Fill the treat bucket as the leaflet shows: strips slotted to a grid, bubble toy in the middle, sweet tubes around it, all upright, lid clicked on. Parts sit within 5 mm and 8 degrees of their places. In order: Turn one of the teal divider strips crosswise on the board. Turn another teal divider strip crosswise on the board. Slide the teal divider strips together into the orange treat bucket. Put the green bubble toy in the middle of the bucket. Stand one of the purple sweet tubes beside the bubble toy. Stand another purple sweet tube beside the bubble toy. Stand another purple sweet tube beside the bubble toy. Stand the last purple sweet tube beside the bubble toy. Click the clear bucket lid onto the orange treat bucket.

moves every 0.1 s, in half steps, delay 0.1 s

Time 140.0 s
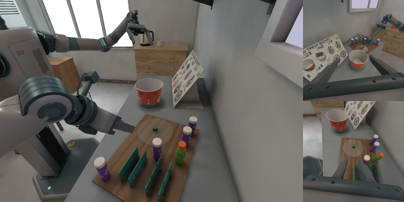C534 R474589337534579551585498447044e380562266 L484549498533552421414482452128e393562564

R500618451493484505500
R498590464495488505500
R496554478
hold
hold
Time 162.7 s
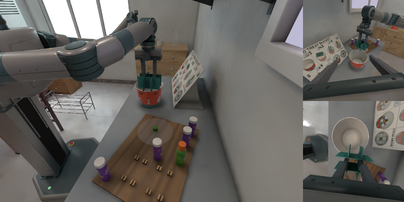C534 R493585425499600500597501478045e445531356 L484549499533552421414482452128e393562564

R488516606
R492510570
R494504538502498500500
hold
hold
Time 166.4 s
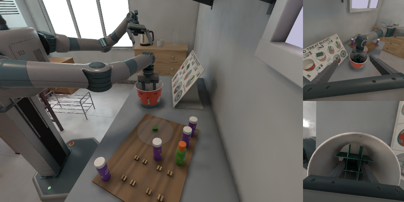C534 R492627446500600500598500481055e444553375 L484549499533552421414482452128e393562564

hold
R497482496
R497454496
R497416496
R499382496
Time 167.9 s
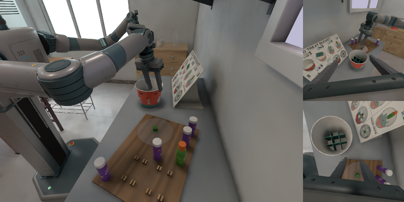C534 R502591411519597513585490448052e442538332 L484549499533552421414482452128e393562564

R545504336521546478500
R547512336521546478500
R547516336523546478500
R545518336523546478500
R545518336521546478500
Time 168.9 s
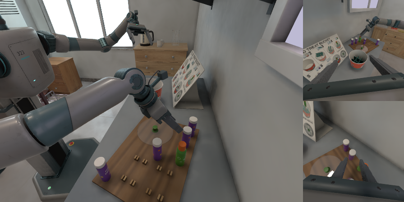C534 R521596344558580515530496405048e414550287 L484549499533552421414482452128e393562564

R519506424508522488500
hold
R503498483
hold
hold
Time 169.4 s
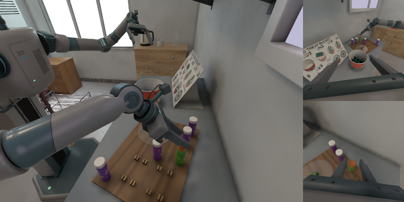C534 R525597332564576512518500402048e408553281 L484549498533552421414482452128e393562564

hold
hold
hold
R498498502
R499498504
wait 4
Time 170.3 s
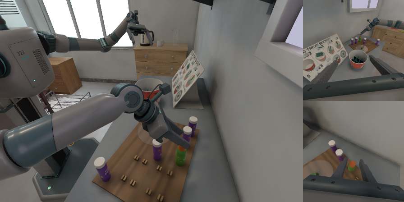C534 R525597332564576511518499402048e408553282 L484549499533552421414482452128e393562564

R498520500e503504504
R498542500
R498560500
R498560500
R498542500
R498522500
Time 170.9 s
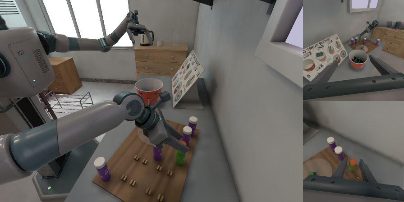C534 R525605332564576511518499402048e408555282 L484549499533552421414482452128e393562564

hold
hold
hold
R498498500500500500460
R498498500500500500460
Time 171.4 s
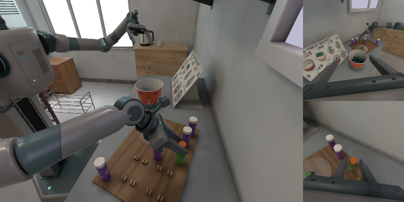C534 R525608333564576511518499402048e408556282 L484549499533552421414482452128e393562564

R498496500500500500464
hold
R498492500
R497474505
R493452515500498500500
R483434545500496500500
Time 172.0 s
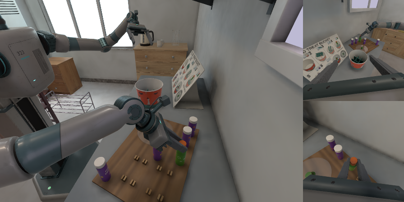C534 R525607333564576512518499402026e408556282 L484549498533552421414482452128e393562564

R473426580500494500500
R464422612500492500500e533472525
R460418633500490500500
R457416641502488500500
R456416644500488500500
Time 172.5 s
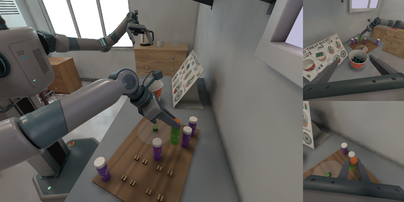C534 R521594348564576514522499402026e412551285 L484549498533552421414482452128e393562564

R456416646502488500500
R454418648500488500500
R455426650500488500500e564468576
R453434652500488500500e565466584
R452448656500488500500e564470590
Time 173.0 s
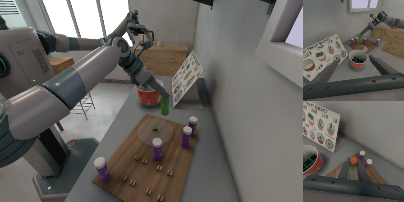C534 R512577380562576520530500405026e423546296 L484549499533552421414482452128e393562564

R450460659502488500500
R448472661502488500500
R449482663502488500500
R449490663500488500500
R449494663500490500500
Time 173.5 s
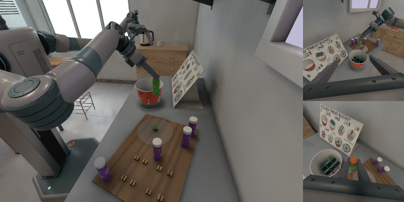C534 R502570412561576525538500408026e435541315 L484549499533552421414482452128e393562564

R450498659500490500500e544490626
R452498648502490500500 Le504498497
R460496621502490500500
R469496591
R481498552
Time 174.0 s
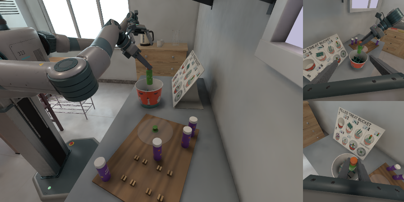C534 R494570440559576528544500410026e443539338 L484549499533552421414482452128e393562564

hold
R495498507
hold
hold
hold
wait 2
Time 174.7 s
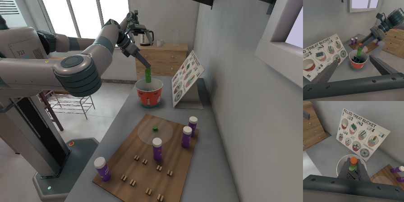C534 R492570447558576530545500411026e444539344 L484549499533552421414482452128e392562564

R499496494
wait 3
R498498498
hold
hold
R498522498
R500548498
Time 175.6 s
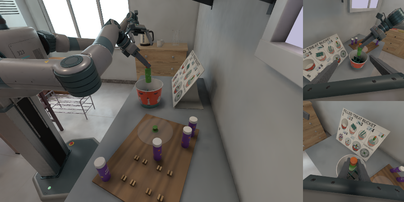C534 R492570446558576530545500411026e444538344 L484549499533552421414482452128e392562564

R500578498
R502592498
R500596498
R497590496
R497584496
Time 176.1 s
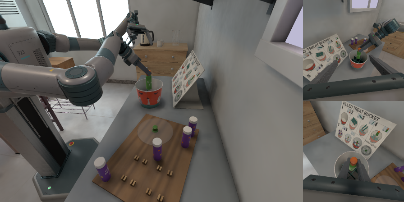C534 R493584446558576530545500411026e444548343 L484549499533552421414482452128e392562564

R497580496
R498580498
R498578498
R498570498
R498556498
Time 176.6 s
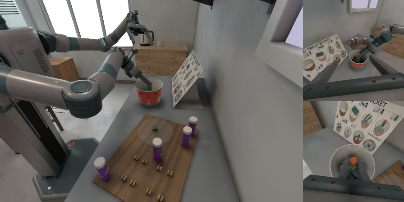C534 R493601446558576530545500411026e442559342 L484549499533552421414482452128e392562564

R497536496
hold
R498504498
hold
hold
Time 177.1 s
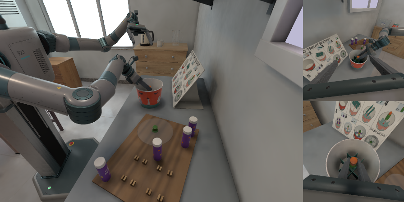C534 R493609446558576530545500411026e441564342 L484549499533552421414482452128e392562564

R498498498500500500512
hold
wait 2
R500482498
R499456496
R509432484500500502500e509454492
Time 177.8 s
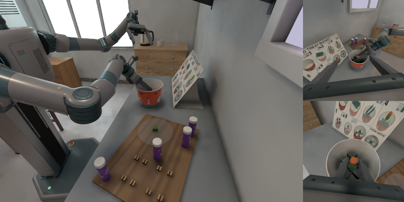C534 R493609446558576530545500411038e441563342 L484549499533552421414482452128e392562564

R522422462499500504500
R545426429495502509500
R566434397494504511500
R582444374493504515506
R590458363493504515500
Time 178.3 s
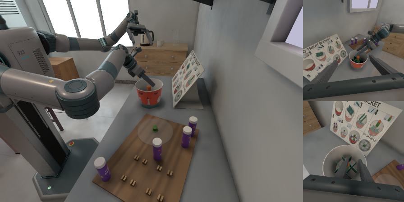C534 R497597440556578528545500411038e441553337 L484549499533552421414482452128e392562564

R593472358493504517509
R595490356493506515500
R595506356493506515500
R593520356493504515500
R593530354493504515500
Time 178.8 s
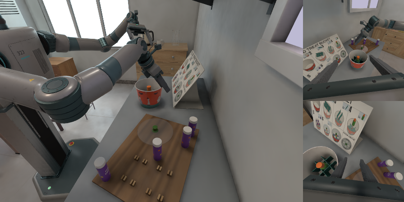C534 R517591411547585522542500409051e439547325 L484549499533552421414482452128e392562564

R593534356493504515500
R591534359493506515503
R590532363492506514500
R579528379494506511500
R563522404493504509500
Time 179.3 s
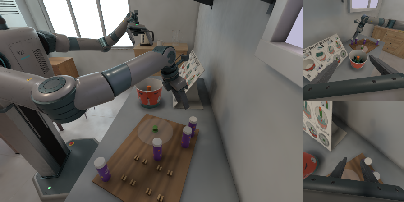C534 R536597382537591517539501408054e439546326 L484549499533552421414482452128e392562564

R541514434
R520506464
hold
hold
hold
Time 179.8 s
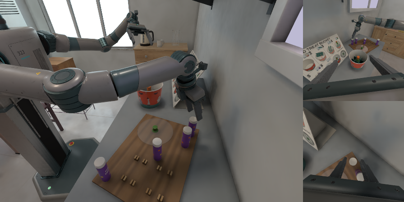C534 R545601369533593514537501407054e441544333 L484549499533552421414482452128e392562564

hold
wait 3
R496500499
hold
hold
R496498501
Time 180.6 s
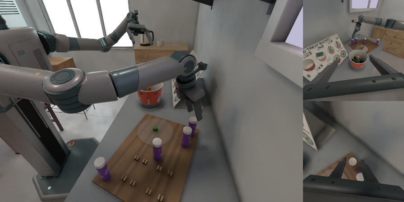C534 R545601369533593513537500407054e441544333 L484549499533552421414482452128e392562564

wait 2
R496518501
R494538501
R494554499
R496554499
R496538499
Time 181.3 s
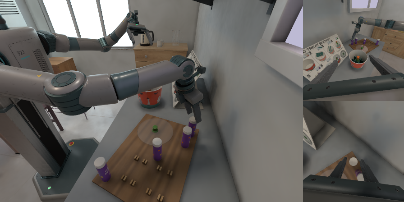C534 R545606370533593513537500407054e441547333 L484549499533552421414482452128e392562564

hold
hold
hold
hold
R498498498500500500460
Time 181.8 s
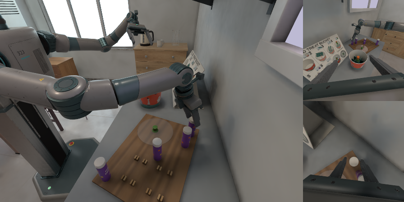C534 R545611370533593513537500407054e441549333 L484549499533552421414482452128e392562564

R498498498500500500460
R498498498500500500463
hold
R496486501
R492464503500498500500
R481440518500490500500
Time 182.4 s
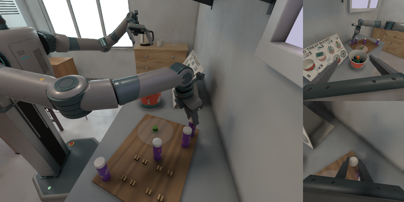C534 R545611370533593513537500407034e441549333 L484549499533552421414482452128e392562564

R462422541500480500500
R442414565500468500500
R427406585500458500500
R417402595500452502500
R410400603502450502500
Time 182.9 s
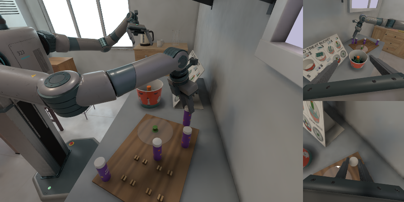C534 R538597378532593517550499413034e440544328 L484549499533552421414482452128e392562564

R406402605500450502500
R403412610500448502500
R400422615500446502500
R395438620500446502500
R391454622500446502500
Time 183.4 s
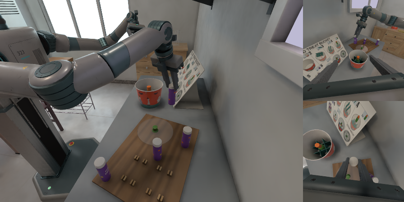C534 R522580397525593526574499432034e440537328 L484549499533552421414482452128e392562564

R389470624502446502500
R391482622502448502500
R395490620502452502500
R406496603500458502500
R423498582500468500500
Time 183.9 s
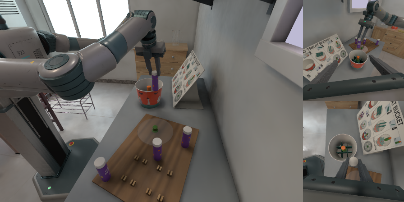C534 R500573424512593534594500466034e442535336 L484549499533552421414482452128e392562564

R446498554500478500500
R470498527
hold
hold
hold
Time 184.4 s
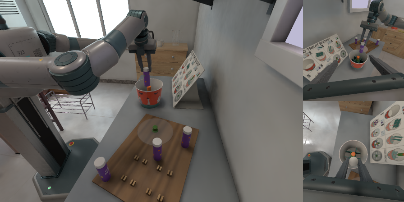C534 R489573435507594535598500481034e444535342 L484549499533552421414482452128e392562564

hold
hold
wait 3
R500522498
R500548498
R500578498
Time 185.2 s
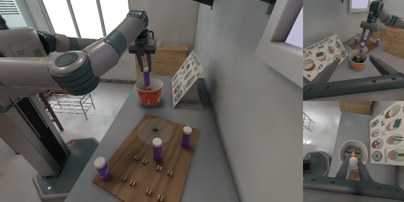C534 R490574435507593535598500481034e444536342 L484549499533552421414482452128e392562564

R500592498
R500594498
R498590498
R498584498
R497582496
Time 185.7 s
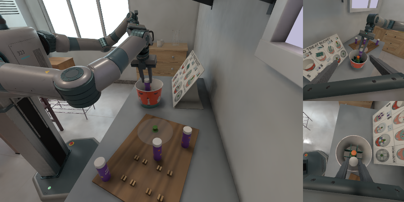C534 R490592436507594535598500481034e443546340 L484549499533552421414482452128e392562564

R497578496
R497576496
R498568498
R498556498
R500538498
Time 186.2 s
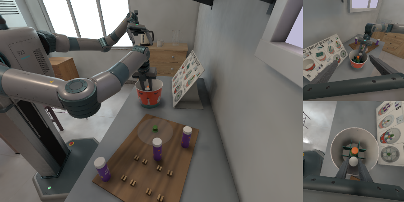C534 R490607436507593535598500481034e442555339 L484549499533552421414482452128e392562564

hold
hold
hold
hold
R498498498500498500510
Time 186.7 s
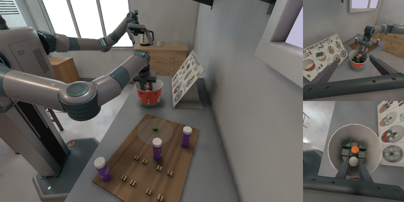C534 R490611436507593535598500481034e441557339 L484549499533552421414482452128e392562564

hold
hold
hold
R498492498
R497468496
R497436494500502500500
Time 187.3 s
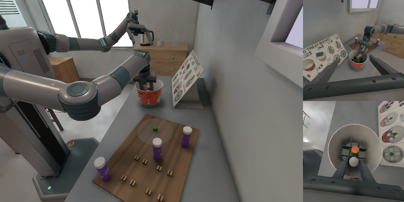C534 R490611436506594535598500482044e441557339 L484549499533552421414482452128e392562564

R505408483502506500500
R516394465500514500500
R538408427500526500500
R558430391500540500503
R576456361500552500500
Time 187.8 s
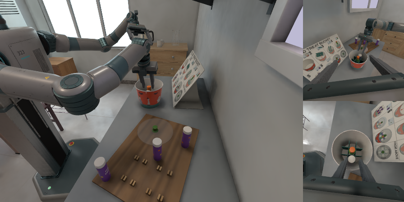C534 R492598433508593535597500477044e442549337 L484549499533552421414482452128e392562564

R583474346502558500507
R586490341500560500500
R586504341500560500510
R584516341500558500500
R584526341500558500500
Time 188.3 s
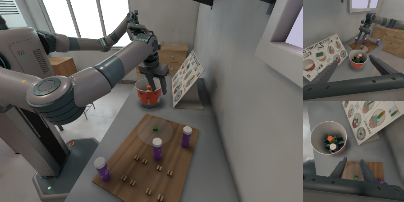C534 R509591402521593529581500442054e438545322 L484549499533552421414482452128e392562564

R584530339500558498500
R582532342500560498500
R579532344500558498500
R574532353500554498500
R562526378498546498500
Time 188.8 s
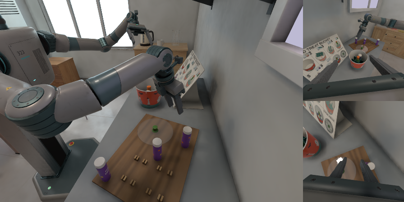C534 R526597371530593519552501414054e434547313 L484549499533552421414482452128e392562564

R545520407498534498500
R527510445498522498500
hold
hold
hold
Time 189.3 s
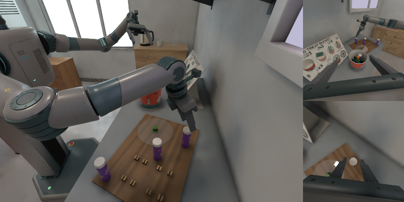C534 R535601354534593512531501405054e433547313 L484549499533552421414482452128e392562564

hold
hold
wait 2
R496498503
hold
hold
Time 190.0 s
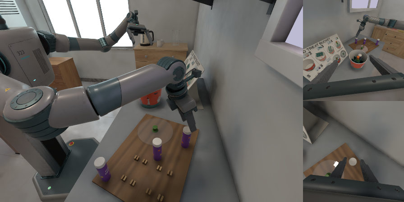C534 R535601354534593511530500405054e433547313 L484549499533552421414482452128e392562564

hold
R498498498
hold
R498500498
R496518499
R496540499
R496556499
R498556498
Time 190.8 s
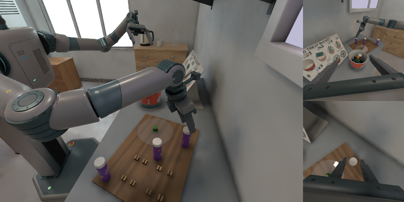C534 R535604354534593511530500405054e433548313 L484549499533552421414482452128e392562564

R498540498
hold
hold
hold
hold
R496498499500500500460
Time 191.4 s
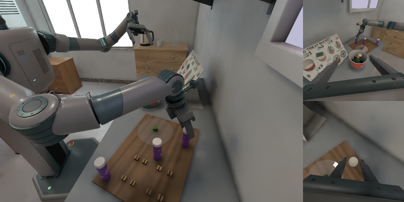C534 R535611354534593511530500405054e433552313 L484549499533552421414482452128e392562564

R496498499500500500460
R496498501500500500460
R498498500500500500490
R496484503500500500490
R493462507500502500490
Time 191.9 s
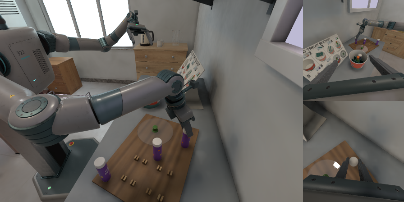C534 R534611354534593511530500405034e433552313 L484549499533552421414482452128e392562564

R482438527502504500500
R463422559500510500500
R446416590500514500500e510462512
R432412613500518500500e514456520
R426410624500520500500
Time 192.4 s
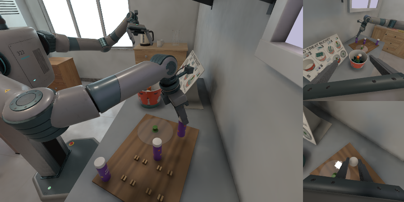C534 R529599363535593509525500403034e433548312 L484549499533552421414482452128e392562564

R423408631500520502500
R421410633500520502500
R421414633500522502500
R418422638500522502500
R417432642500522500500
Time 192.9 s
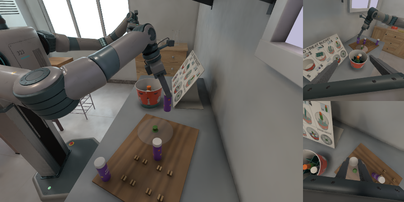C534 R515582389536593504511500401034e437538320 L484549499533552421414482452128e392562564

R414448647500522500500
R412464647500522500500
R410478649500522500500
R410486649502520500500e519462623
R410494647502520500500e513462626
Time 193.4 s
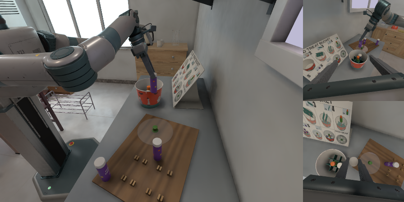C534 R498573419536593498496500400034e443532340 L484549499533552421414482452128e392562564

R413496643500520500500e506452629
R422498627500518502500e499450624
R438498602500514500500e495460602
R457498568502510500500
R474498535
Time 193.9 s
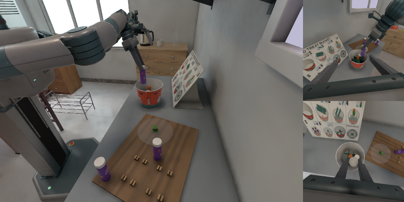C534 R483573445536593493483499401034e445522364 L484549499533552421414482452128e392562564

R488498512
hold
hold
hold
R498522498
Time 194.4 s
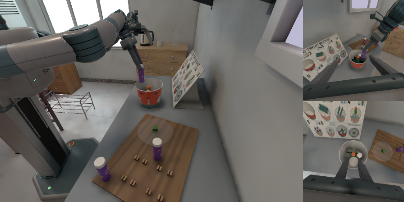C534 R481573448536593494482500402034e444521369 L484549499533552421414482452128e393562564

R500548498
R499578496
R500592498
R500594498
R498590498
